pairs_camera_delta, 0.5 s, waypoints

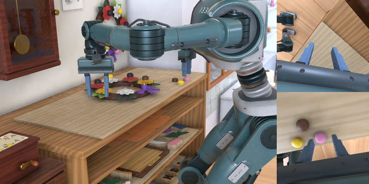R 244 -97 1879, 4 96 28, 50 -26 82, 46. L -134 4 1236, 4 96 28, -100 2 7, 46. Base. Camera 492, -4 -96 -28

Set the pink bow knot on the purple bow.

R: position x=-2 y=+7 z=-2 | L: position x=+0 y=+0 z=+0 | base forward=+0 left=+0 turn_left=+0.0
